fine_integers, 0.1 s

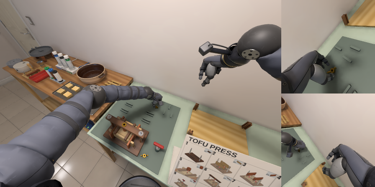R 514 -220 1223, 0 0 -100, 100 0 0, 17, tips 15 24 124, 15 69 125, 6 43 74, -10 40 66, -22 39 60. L 641 -63 865, 0 0 -100, -74 67 0, 17, tips 15 -24 125, 15 -69 126, 6 -44 74, -10 -40 66, -22 -39 60. Base. Camera 130 8 1515, 69 7 -72, 10 -99 0
51369,-22016,122272,-22226,-22193,3,1652,1499,2449,12417,1502,6859,12546,647,4343,7427,-973,4014,6588,-2156,3922,5998,64051,-6267,86493,12789,-28679,-27,1710,1519,-2437,12470,1505,-6919,12564,645,-4374,7388,-970,-4041,6599,-2160,-3925,5972,0,0,0

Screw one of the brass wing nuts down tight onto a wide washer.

51378,-22011,122268,-22227,-22195,4,1622,1529,2463,12388,1554,6932,12517,663,4341,7481,-1044,4015,6572,-2137,3923,6010,63956,-6190,84974,12782,-28673,-26,799,1519,-3137,12470,1505,-6319,12564,633,-4358,7352,-956,-4042,6522,-2143,-3926,5979,9,0,0
